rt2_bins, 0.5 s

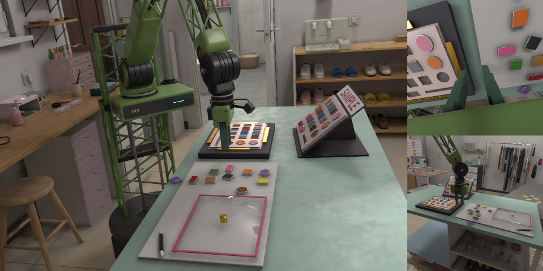R 837 26 47, 0 0 -100, 80 -59 0, 30. Base. Camera 1817 -479 495, -86 38 -34, 43 90 -10

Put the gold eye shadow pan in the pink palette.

0 189 63 127 128 129 133 182 128 128 128
